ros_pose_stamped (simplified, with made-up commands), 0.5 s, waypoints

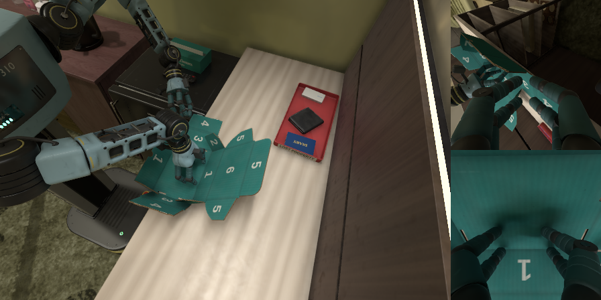R 516 112 880, 20 1 -98, -8 100 -1, 55, tips 18 -42 130, 19 29 129, -19 41 131, -19 -40 131. L 381 299 901, 54 -66 -53, 11 67 -73, 9, tips 19 13 131, 19 -12 131, -19 -13 131, -19 13 131. Base. Camera 711 -170 1534, -17 51 -84, 93 37 4
right_pose: {position: {x: 0.5155, y: 0.1125, z: 0.8798}, orientation: {x: -0.042, y: 0.994, z: 0.001, w: 0.098}}
right_gripper: {position: 0.0550}
right_thumb: {thumb_x: 0.0181, thumb_y: -0.0424, thumb_z: 0.1301}
right_index: {index_x: 0.0186, index_y: 0.0288, index_z: 0.1288}
right_middle: {middle_x: -0.0186, middle_y: 0.0405, middle_z: 0.1313}
right_ring: {ring_x: -0.0186, ring_y: -0.0401, ring_z: 0.1312}
left_pose: {position: {x: 0.3813, y: 0.2987, z: 0.9008}, orientation: {x: -0.067, y: 0.871, z: -0.400, w: 0.277}}
left_gripper: {position: 0.0088}
left_thumb: {thumb_x: 0.0186, thumb_y: 0.0126, thumb_z: 0.1308}
left_index: {index_x: 0.0186, index_y: -0.0124, index_z: 0.1311}
left_middle: {middle_x: -0.0186, middle_y: -0.0131, middle_z: 0.1315}
left_ring: {ring_x: -0.0186, ring_y: 0.0131, ring_z: 0.1314}
base: {forward: 0.0000, left: 0.0000, turn_left: 0.000}

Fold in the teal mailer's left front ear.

right_pose: {position: {x: 0.5153, y: 0.1142, z: 0.8699}, orientation: {x: -0.043, y: 0.994, z: 0.004, w: 0.102}}
right_gripper: {position: 0.0652}
right_thumb: {thumb_x: 0.0185, thumb_y: -0.0404, thumb_z: 0.1311}
right_index: {index_x: 0.0186, index_y: 0.0409, index_z: 0.1308}
right_ring: {ring_x: -0.0186, ring_y: -0.0405, ring_z: 0.1312}
left_pose: {position: {x: 0.3676, y: 0.2670, z: 0.8978}, orientation: {x: -0.034, y: 0.864, z: -0.385, w: 0.322}}
left_thumb: {thumb_x: 0.0186, thumb_y: 0.0125, thumb_z: 0.1312}
left_index: {index_x: 0.0186, index_y: -0.0125, index_z: 0.1311}
left_middle: {middle_x: -0.0186, middle_y: -0.0131, middle_z: 0.1314}
left_ring: {ring_x: -0.0186, ring_y: 0.0122, ring_z: 0.1313}
base: {forward: 0.0000, left: -0.0001, turn_left: 0.000}
